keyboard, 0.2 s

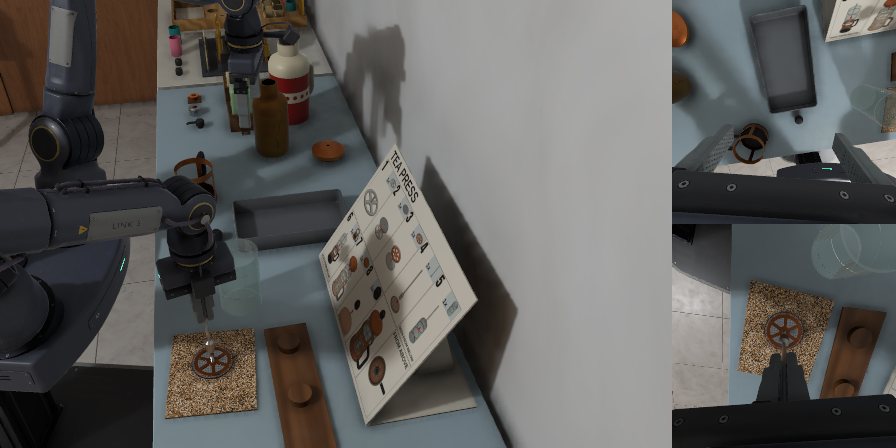R -209 780 728, 0 100 0, 91 0 42, 5. L -161 610 1119, 0 100 0, -6 0 -100, 110. Base. Camera 912, 1 63 78, 100 -1 0

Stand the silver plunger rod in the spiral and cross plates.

R> f11 x5
